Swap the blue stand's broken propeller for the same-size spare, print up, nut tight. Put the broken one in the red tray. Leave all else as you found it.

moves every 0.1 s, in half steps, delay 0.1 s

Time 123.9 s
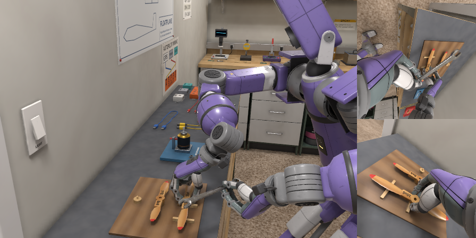C520 R507637455500600499402500518020t515528625i524563627m506564626r490540566e529570524 L531608424446500584500400500000t516460624i524446625m506447624r490462558e628561369

Rt501513497i499493498m500497498r500500498
Rt502519495i499491497m500496497r500500497
Rm500494497r500500497
Rr500500497
Rr500500497
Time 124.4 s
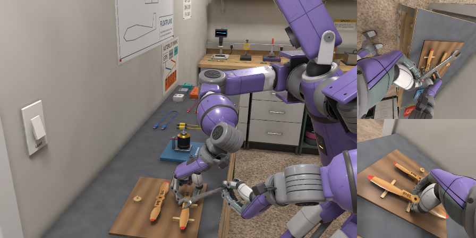C520 R508637455500600499402500518018t515530624i524562626m507563625r490540562e529570524 L531608424446500584500400500000t516460624i524446625m506447624r490462558e628561369

hold
Rr500498499
Ri499494499r500498499
Rr500498499
hold
hold
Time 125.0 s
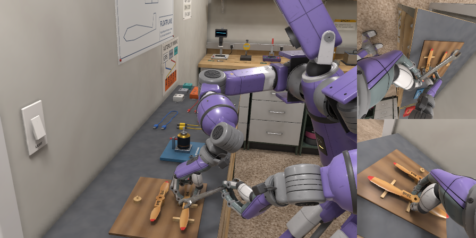C520 R508637455500600499402500518018t515530624i525562626m507563625r490538559e529570524 L531608424446500584500400500000t516460624i524446625m506447624r490462558e628561369

hold
Ri499496499
hold
hold
hold
R498492500
